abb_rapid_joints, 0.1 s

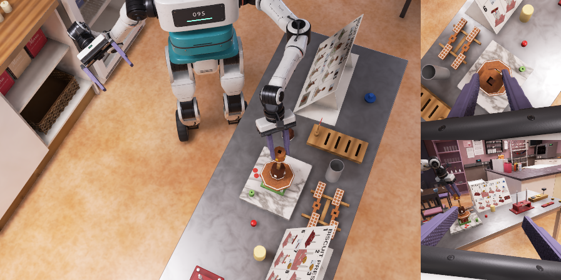R joints -15 30 69 138 -72 81 -9, 350 -340 395, 82 56 -16, 51 -82 -27, 128. L joints 100 24 -95 56 -99 78 46, 702 228 273, 39 9 -92, 21 -98 -1, 44. Torso joints 392. Base. Camera 1384 3 1725, -47 -1 -88, 11 99 -7
T_ROB_R: MoveAbsJ [-14.8,30.2,68.7,137.7,-71.8,80.7,-9.0], vmax, fine, tool0;
T_ROB_R: g_MoveTo 128.0;
T_ROB_L: MoveAbsJ [99.9,23.7,-94.8,56.2,-99.0,77.8,45.7], vmax, fine, tool0;
T_ROB_L: g_MoveTo 44.2;
Set_torso [392.2];
Set_base [0.0,0.0,0.0];

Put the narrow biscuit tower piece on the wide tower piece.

T_ROB_R: MoveAbsJ [-14.8,30.2,68.7,137.7,-71.7,80.7,-9.1], vmax, fine, tool0;
T_ROB_L: MoveAbsJ [99.1,22.3,-94.8,52.9,-99.3,76.5,44.1], vmax, fine, tool0;
T_ROB_L: g_MoveTo 43.1;
Set_base [0.1,0.0,0.0];
